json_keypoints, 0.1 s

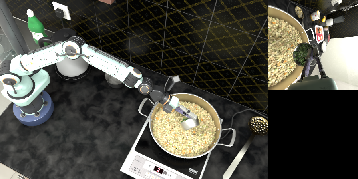R 642 227 235, 87 15 -47, 47 7 88, 3. Camera 736 -258 1144, -30 44 -85, 84 55 -2
{"arm": {"points": [538.4, 208.1, 292.4, 637.0, 225.7, 225.3, 647.9, 227.3, 245.7]}}

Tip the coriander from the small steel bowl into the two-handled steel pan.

{"arm": {"points": [530.8, 217.6, 276.7, 638.4, 232.1, 224.7, 644.9, 236.3, 243.2]}}
